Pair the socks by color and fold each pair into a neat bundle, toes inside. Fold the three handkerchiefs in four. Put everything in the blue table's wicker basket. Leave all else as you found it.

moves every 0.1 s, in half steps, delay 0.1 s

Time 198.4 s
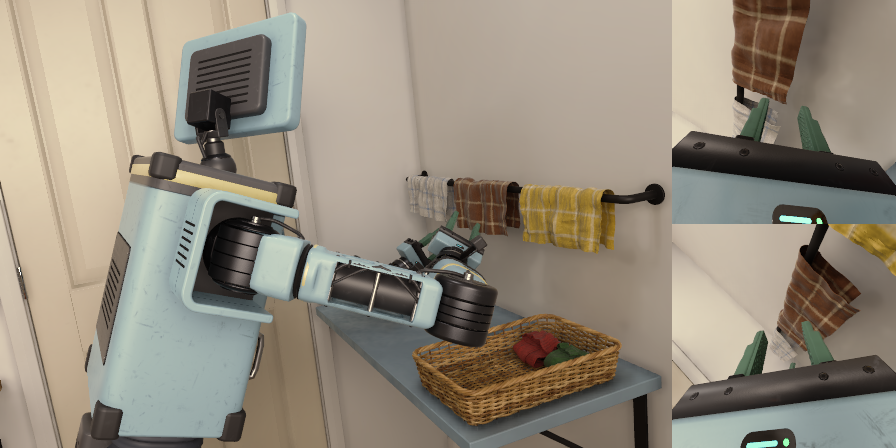C510 R568565565547453575578562489050e535578450 L562584613585457531540590514040e444590620

R521526505526512521500e483538542
R521524505526512521500
R522524507525514523500
R521524505525514523500
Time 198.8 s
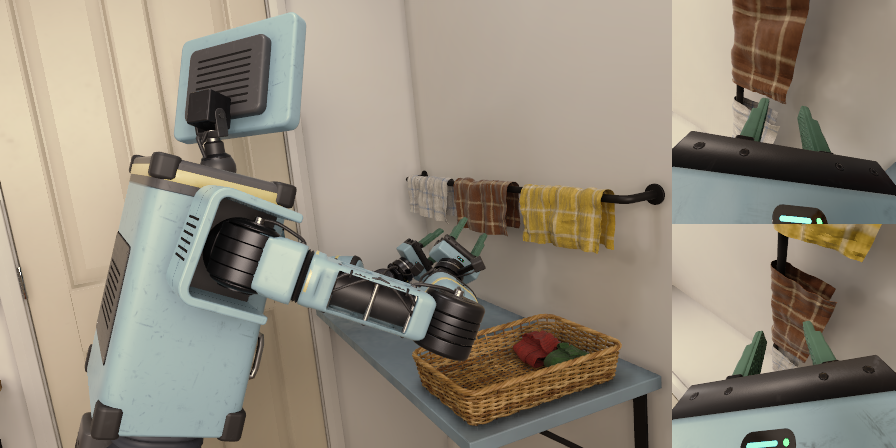C510 R573570566561449560566575496050e530586459 L562584613585457531540591514040e444590620

R521528505526512521504
R523528505526512521500
R520526504524512521500
R517524505522512520500
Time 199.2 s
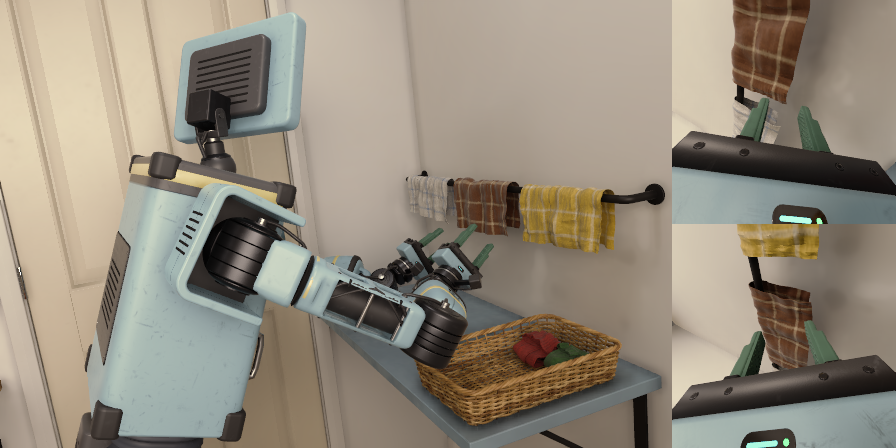C510 R578576568574450544553584506054e525592469 L562584613585457531540591514040e444590620

R514522504520512516500
R511518502515508514500
R509514501511506509503
R506506500506504504500
